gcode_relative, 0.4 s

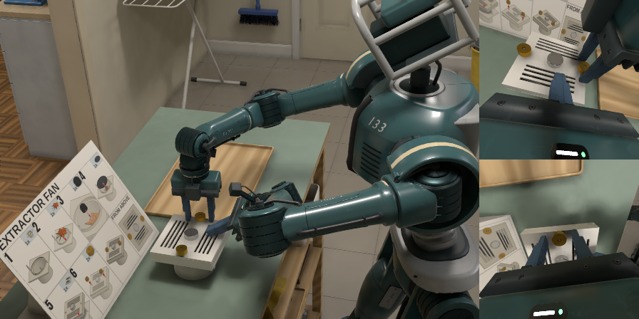R 499 -105 107, -1 -1 -100, -98 18 0, 46. L 467 -45 106, 81 -22 -54, -25 -97 2, 0. Base. Camera 388 1225 1091, 0 -85 -53, -100 3 -5

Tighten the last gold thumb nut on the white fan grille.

T1 G91 G1 X0.4 Y-0.1 Z9.0 A0.0 B0.0 C0.0 S50.3
T2 G91 G1 X-2.3 Y0.5 Z7.8
